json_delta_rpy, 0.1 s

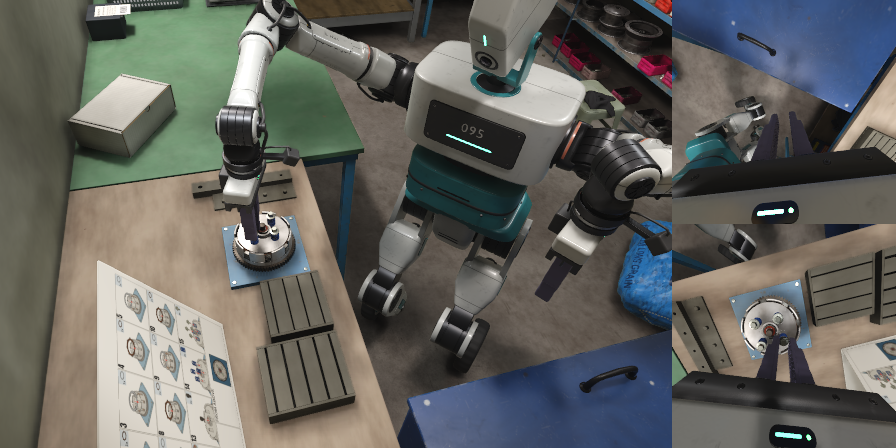R 516 -291 107, 0 0 -100, 90 44 0, 17. L 400 249 206, 0 0 -100, 99 -17 0, 20. Base. Camera 989 171 855, -58 -33 -74, -54 84 5

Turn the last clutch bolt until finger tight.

{"right": {"position": {"x": -1.8, "y": -0.2, "z": 3.1}, "rotation": {"roll": 0.0, "pitch": 0.0, "yaw": 0.7}}}
